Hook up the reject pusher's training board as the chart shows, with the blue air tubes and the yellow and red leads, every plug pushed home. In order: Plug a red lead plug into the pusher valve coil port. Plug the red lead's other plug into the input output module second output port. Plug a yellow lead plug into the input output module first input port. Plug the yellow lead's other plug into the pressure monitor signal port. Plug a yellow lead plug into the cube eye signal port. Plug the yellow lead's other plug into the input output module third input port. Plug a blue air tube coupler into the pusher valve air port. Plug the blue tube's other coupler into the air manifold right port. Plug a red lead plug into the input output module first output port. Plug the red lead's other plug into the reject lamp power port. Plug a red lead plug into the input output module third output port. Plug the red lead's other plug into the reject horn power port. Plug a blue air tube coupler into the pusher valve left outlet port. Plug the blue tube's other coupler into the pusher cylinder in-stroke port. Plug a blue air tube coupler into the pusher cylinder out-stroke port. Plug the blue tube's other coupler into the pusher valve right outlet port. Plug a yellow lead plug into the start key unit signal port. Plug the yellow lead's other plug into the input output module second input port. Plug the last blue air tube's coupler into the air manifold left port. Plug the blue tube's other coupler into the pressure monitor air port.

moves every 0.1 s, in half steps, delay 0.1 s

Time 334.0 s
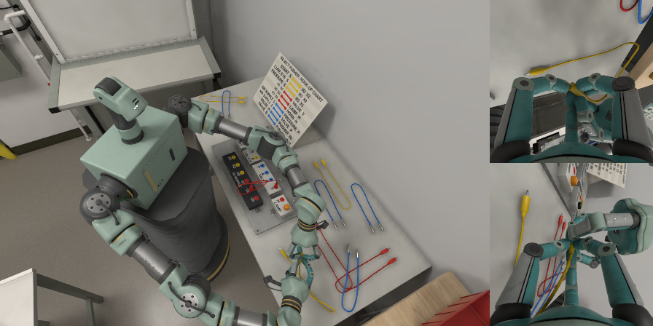C555 R548738311534533588561421506006t500489645i510505645m490506644e461708282 L549742316496591460584481449011t500516631i510494631m489494631e524693406

Rt500521486i473484478m526485479 Lt500491494i498506498m501504498
Rt500524484i471483475m528483476 Li497506497m502505497
Lt500490493i497507496m503506497
Rt500523485
Lt500495497i498504499m501503499
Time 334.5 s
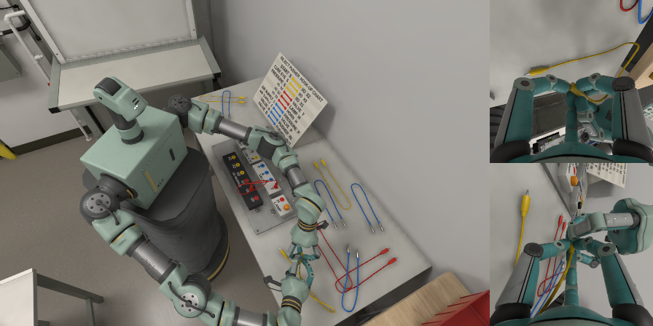C555 R548738311534533588561421506006t500489645i510506645m490506644e461708282 L549742316496591460584481449010t500516631i510494630m490495631e524693406

Lt500500501i500500501m499500500
Lt500502500i501499500m498499500
Lt500502500i503499500m497499500
Lt500503499i504498500m497498500
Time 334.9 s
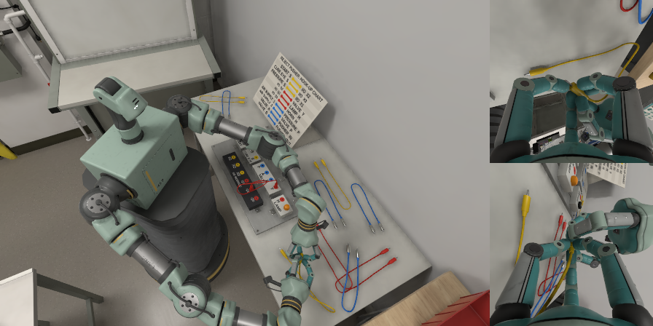C555 R548738311534533588561421506006t500489645i509505645m490506644e461708282 L549742316496591460584481449013t500518632i510493631m488494631e524693406

Lt500505500i508496500m494496500
Li507497501m494496501
Lt500501500
Li503499501
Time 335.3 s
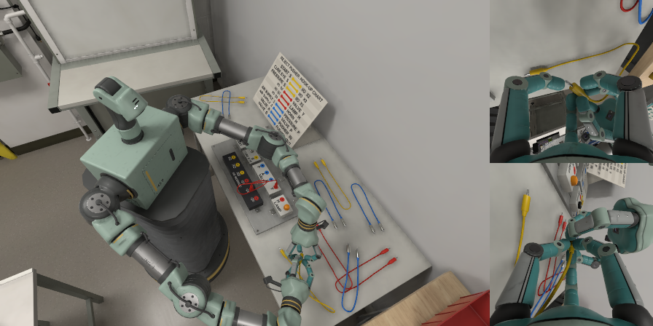C555 R548738311534533588561421506006t500489645i509505645m490506644e461707282 L549742316496591460584481449026t500523632i518490631m482490632e524693406

Lt500499501
R492494499 L499498508
R488490490 L503502518
R479486471 L506502535500498502500
R470482452496498501500 L503496554502496502500
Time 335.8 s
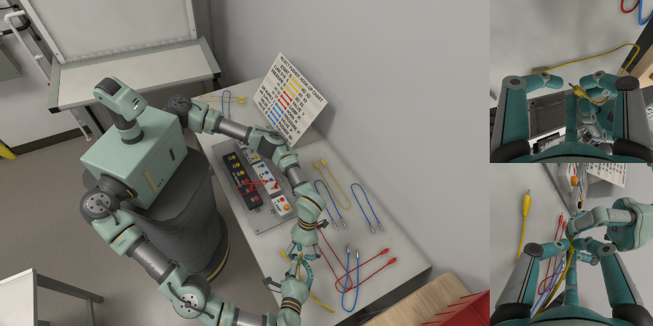C555 R547737310534533588561421506006t500489645i509505645m490506644e461707281 L549742318496591460584481449028t500522633i519489632m481489632e525693407

R459484436485494505500 L489484567507486505500
R447490428465488508500 L465470567516470509500e512490547
R439498425447482511500 L441460559523454514500
R435506428435476513500 L421456550527442518500
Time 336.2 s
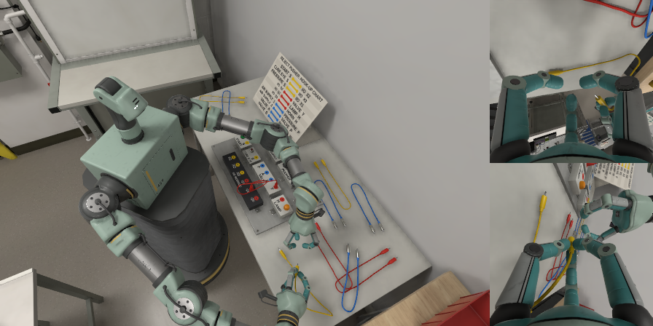C555 R541736299530543585563424517006t500489645i509505645m490506644e459703277 L547740328497593464589486457028t500522633i519489632m481489632e527693416

R434512432430470516500 L412456543531436517500
R437516438426468519500 L409458538533432517500
R440516443424466521500 L410458534533430513500
R445516449427466523500 L412460529532430511500
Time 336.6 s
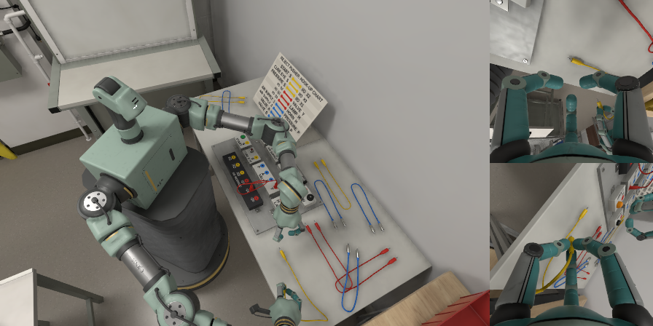C555 R531740286512575565563444554006t500489645i509505645m490506644e456692271 L534733335499598479600500491028t500522633i519489632m481489632e528687418

R450516454435468521500 L419464526530436507500
R457514463445472520500 L431470522525444504500
R467510473458478517500 L446476515518456501500
R477506482470484513500 L461482511514470500500
